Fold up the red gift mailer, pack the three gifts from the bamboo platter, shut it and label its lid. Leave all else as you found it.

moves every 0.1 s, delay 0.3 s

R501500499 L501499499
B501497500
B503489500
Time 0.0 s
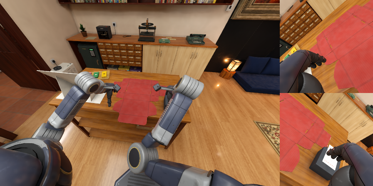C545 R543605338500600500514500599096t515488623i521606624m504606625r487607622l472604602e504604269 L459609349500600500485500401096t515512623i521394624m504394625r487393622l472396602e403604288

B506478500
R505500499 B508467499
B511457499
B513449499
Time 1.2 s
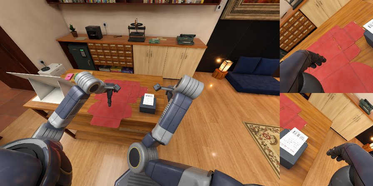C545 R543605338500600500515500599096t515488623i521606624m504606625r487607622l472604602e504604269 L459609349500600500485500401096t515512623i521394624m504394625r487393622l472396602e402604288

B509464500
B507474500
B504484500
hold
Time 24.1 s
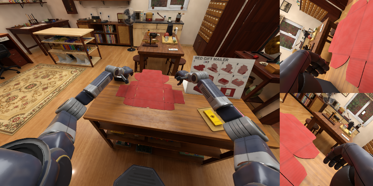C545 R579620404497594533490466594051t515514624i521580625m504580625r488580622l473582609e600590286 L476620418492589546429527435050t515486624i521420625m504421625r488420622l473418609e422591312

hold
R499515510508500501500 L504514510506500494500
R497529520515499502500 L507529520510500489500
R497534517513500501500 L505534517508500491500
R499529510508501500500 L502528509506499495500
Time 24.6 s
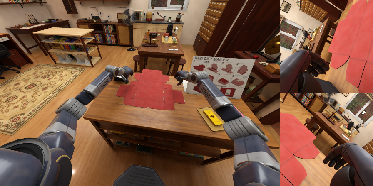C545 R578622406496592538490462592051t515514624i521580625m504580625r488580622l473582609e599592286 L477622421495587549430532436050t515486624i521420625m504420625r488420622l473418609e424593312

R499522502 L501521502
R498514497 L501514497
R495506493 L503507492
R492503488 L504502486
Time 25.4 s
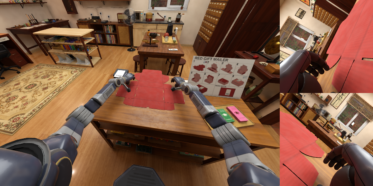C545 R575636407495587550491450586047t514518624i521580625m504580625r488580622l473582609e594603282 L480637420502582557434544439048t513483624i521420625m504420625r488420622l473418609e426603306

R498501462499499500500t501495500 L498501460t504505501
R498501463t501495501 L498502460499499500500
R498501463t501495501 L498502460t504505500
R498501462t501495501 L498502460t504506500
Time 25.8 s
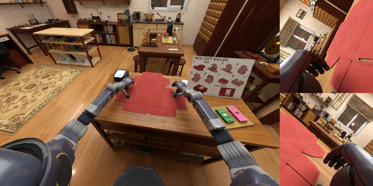C545 R574636391494586550490450586048t515516624i521580625m504580625r488580622l473582609e597613267 L480636404503582557435544438048t514484624i521420625m504420625r488420622l473418609e421615293

R498502462499499500500t500494500 L498502460499499500500
R498502464t500494500 L498502462t504506500
R498502474e497508478 L498502472e504511476
R498501485t500494500 L499502485e501505488
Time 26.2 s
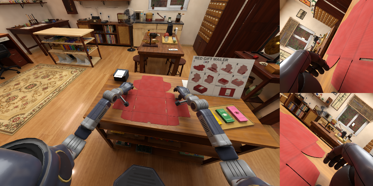C545 R574636377494587550490450586049t516516625i521580625m504580625r488580622l473582609e596620256 L479636389502582557435544438049t515484624i521420625m504420625r488420622l473418609e421622282

R499501494 L499502494t503506501e500502495
Le500500499
L500502498
R500502498t500495500
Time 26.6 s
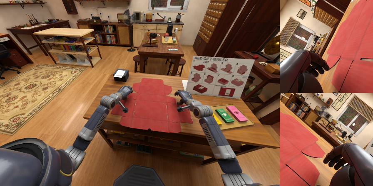C545 R573636368494587549489450586050t515514624i521580625m504580625r488580622l473582609e594624247 L478636380501582557435544438050t516485624i521420625m504420625r488420622l473418609e423628271

Rt499495500
Lt503507500 B499500500
B490500500
Rt499493501 B475499500
Lt503509500 B461499499
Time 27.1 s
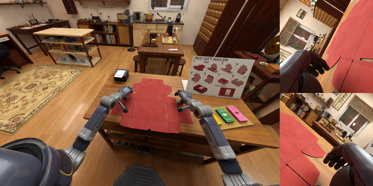C545 R573636368494587549489450586050t515515624i521580625m504580625r488580622l473582609e594624246 L478636379501583556435544438049t515485625i521420625m504420625r488420622l473418609e423628270

Lt504510500 B453499499
Rt501490500 Lt504510500 B453499500
R500503500500500500500 B462499500
R500503503 Lt502504500 B478499500
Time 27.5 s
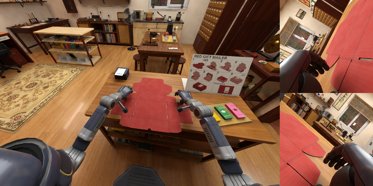C546 R573636367493587549489451586048t514517625i521580625m504580625r488580622l473582609e594624244 L478636378501583556435543437049t514484624i521420625m504420625r488420622l473418609e423628268

Rt500496500
Rt500498500 Lt502502501
Lt502501501
Rt500501500 Lt501499501
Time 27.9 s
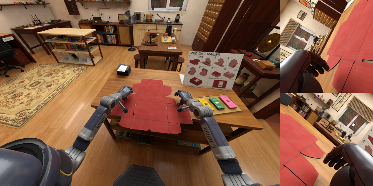C545 R573635369494587550489450586054t515511625i521580625m504580625r488580622l473582609e594624249 L478636380502582557435544438054t516490624i521420625m504420625r488420622l473418609e424628273

hold
Rt499501500 Lt501499500
Rt499501500
Rt499501500 Lt502499500
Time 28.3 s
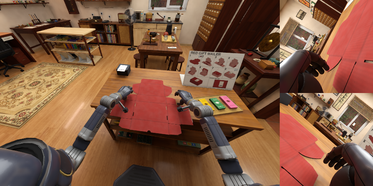C545 R573635368493587549489451586054t516511624i521580625m504580625r488580622l473582609e594624247 L478636379501583556435543437053t515488625i521420625m504420625r488420622l473418609e424628272

Rt499501500
Rt499501500
R500493499500500500500 L499494500500502498500t502500500
R499478499 L497483502499506495500
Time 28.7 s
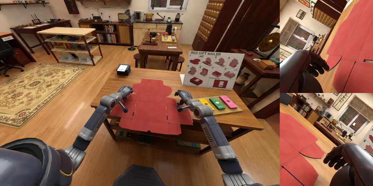C545 R573636368493587549489451586051t515513624i521580625m504580625r488580622l473582609e594624247 L478636379501583556435543437051t515487625i521420625m504420625r488420622l473418609e423628271

R497472498501498500500 L494478503497510491500t500499500e478485513
R491483493500496500500t500501500 L491484502496514488500t499499500e483487510
R488495490499494499500 L489490504496516486500t498499500e493493509
R480500486499489499500 L489494506495518484500e504496513
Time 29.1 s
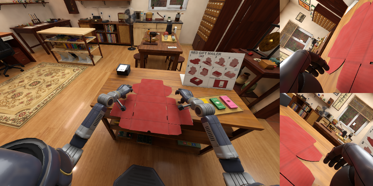C545 R572629367493587549488451586051t514514624i521580625m504580625r488580622l473582609e596622248 L477631380511584553433546441051t517487625i521420625m504420625r488420622l473418609e418624274

R471501480498484499500 L491495506495520482500e505493520
R462501474498480498500 L493496505497517484500
R456502470498476498500 L495499503498511489500
R453502468497474498500 L501509501499506494500
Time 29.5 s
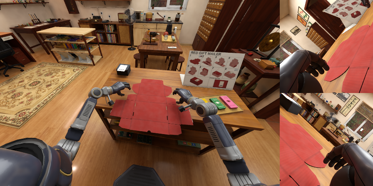C545 R565628363488588546477452585050t515514624i521580625m504580625r488580622l473582609e598621247 L474628382539582542432556453050t515486625i521420625m504420625r488420622l473418609e417622277

R453502467497474498500 L506520499
R452503468497473498500e510489513 L506519498
R452504469496473498500e507489518
R452504468496474498500e502492521
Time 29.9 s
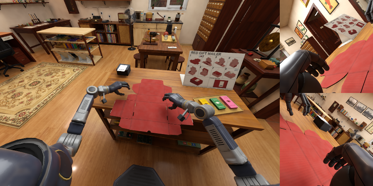C545 R543629348475590535443457570050t515514624i521580625m504580625r488580622l473582609e603617246 L474632383556576532434564462050t515486625i521420625m504420625r488420622l473418609e419620283

R452504469497475499500e498494523
R468503479498483499500
R488501491
hold
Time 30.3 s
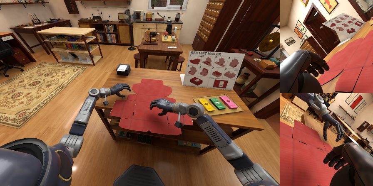C545 R522631334467593519419462545050t515514624i521580625m504580625r488580622l473582609e605613254 L475634383556577533434564462050t515486625i521420625m504420625r488420622l473418609e420621283

R501499499
hold
hold
hold
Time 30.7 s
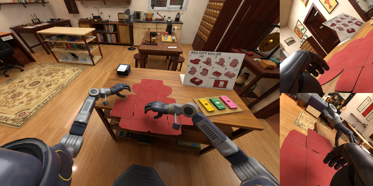C545 R519631332467593516416463540050t515514624i521580625m504580625r488580622l473582609e604613256 L475634383555577533434564462050t515486625i521420625m504420625r488420622l473418609e420621283

L499499499
hold
hold
hold
R500511499
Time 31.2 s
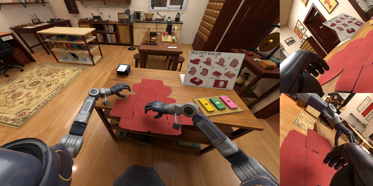C545 R519631332467593516416463540050t515514624i521580625m504580625r488580622l473582609e604613256 L475634383555577533434564462050t515486625i521420625m504420625r488420622l473418609e420621283

R500521499
R500518499
R500510499
R500506499t501499500
R500504499 L501499499
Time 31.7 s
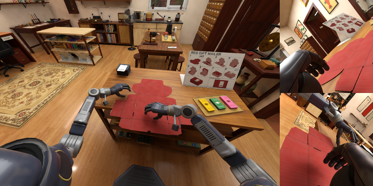C545 R519636332466593516416463540050t515515624i521580625m504580625r488580622l473582609e603615254 L475634383555577533434564462050t515486625i521420625m504420625r488420622l473418609e420621283

L507499498
Rt501498500 L513499497
L516499497
R500499499 L515499497
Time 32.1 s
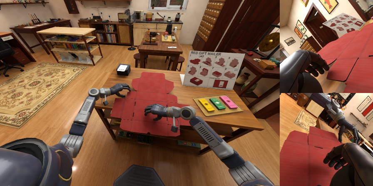C545 R519639332467593516416463541049t515515624i521580625m504580625r488580622l473582609e602616253 L475634383555577533434564462050t515486625i521420625m504420625r488420622l473418609e420621283

R500495500t501497501 L510499498
R500491500
R500489500
R501490504t500498500
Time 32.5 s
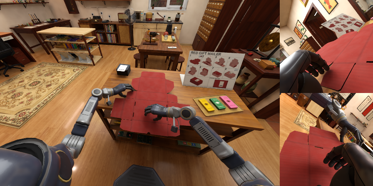C545 R519639332467593516416463541049t515515624i521580625m504580625r488580622l473582609e602616254 L481634382555577533434564462050t515486625i521420625m504420625r488420622l473418609e422622283

R505492520e503490519
R509493537t500501499e501485530
R512494545t499502500e496484534 L500500499t501500500
R511496544e493486531
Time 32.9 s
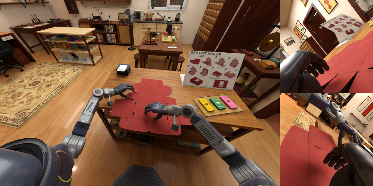C545 R519635334467593516416463540052t516513625i521580625m504580625r488580622l473582609e603613258 L482634382555577533434564462050t515486625i521420625m504420625r488420622l473418609e422622283

R507500527e494493519
R503505509e496500506
R501513500e496506498
R500518499e495508496 L501497499t500499499
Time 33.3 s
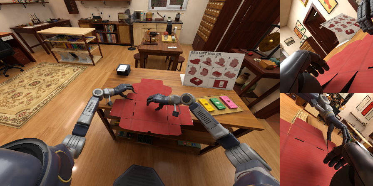C545 R524633352467593516416463540050t515514625i521580625m504580625r488580622l473582609e601608270 L482634381555577533434564462051t515486625i521420625m504420625r488420622l473418609e422622282

R500514499 L504487499
Rt500497500 L509478499e494494505
L519480498t500499500
Rt500493501 L528486497
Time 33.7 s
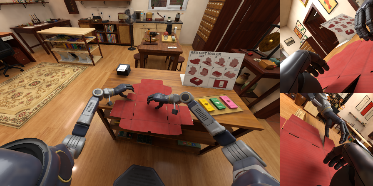C545 R525636354466593517417463541047t515518624i521580625m504580625r488580622l473582609e600609270 L482633382555576533434564462051t515486624i521420625m504420625r488420622l473418609e422622284

Rt500493501 L533491495
Rt499492501 L532494495
Rt499491501 L532499496
Rt499490501 L532504496t501498501
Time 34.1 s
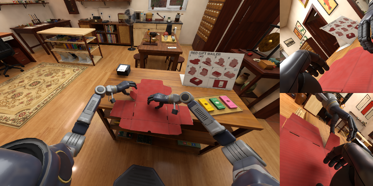C545 R525637354467593516416464541046t516518623i521580625m504580625r488580622l473582609e600608271 L491625381555577533434564462051t514487624i521420625m504420625r488420622l473418609e422621286

L527511496e508502502
R498511498t499489501 L520516497e507503500
L513519498t502499500e507504498
Rt499488501 L509517499
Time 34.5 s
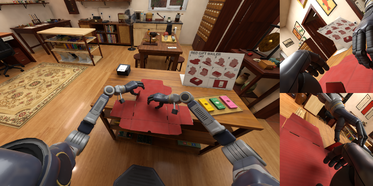C545 R525637354467593516416464541047t516518623i521580625m504580625r488580622l473582609e600608271 L505626379555577532434564462051t514486624i521420625m504420625r488420622l473418609e426622288

Rt499487501 L504510500
hold
Rt499486501 L500502500t501502500
Rt499485501
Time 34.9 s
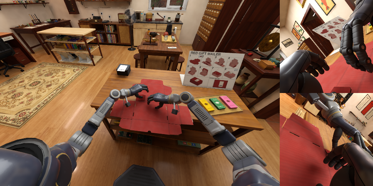C545 R525637354467593516416463541047t515518623i521580625m504580625r488580622l473582609e600609271 L511633378555577533434564462048t515484624i521420625m504420625r488420622l473418609e428623287

Lt501503500
Rt499484501 Lt500504500e508504498
Lt500505500e515508495
Rt499484501 Le517509495
Rt499483501 Lt500505500e516507495
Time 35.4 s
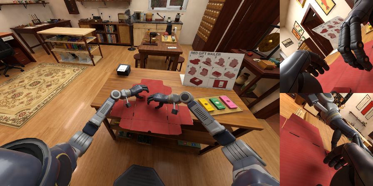C545 R525636354467593516416463541048t515517624i521580625m504580625r488580622l473582609e601609271 L511633378555577533434564462048t516483624i521420625m504420625r488420622l473418609e430624286

Lt500506501e516506495
Rt500482500 Le517506496
L497498500t500506501e513504497
Rt500481499 L492488501e504500501
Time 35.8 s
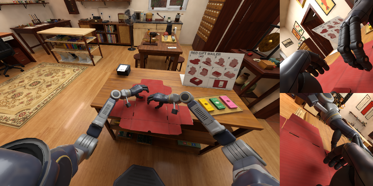C545 R525636354467593516416463541048t515517625i521580625m504580625r488580622l473582609e601608271 L511633378556576533434564462048t515484624i521420625m504420625r488420622l473418609e435626285

L486474501t500505500
L482460498499500501500
Rt499480499 L483457490498500502500t500499500
L487470478498499503500t500496500
